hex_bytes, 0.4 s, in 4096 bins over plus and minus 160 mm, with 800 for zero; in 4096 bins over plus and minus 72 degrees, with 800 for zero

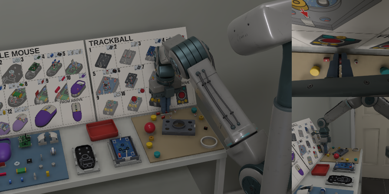R 54 1014 1504, 0 100 0, 92 0 39, 5. Camera 1857, -1 54 84, 100 2 0

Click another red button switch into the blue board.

77076661B800801808FDC
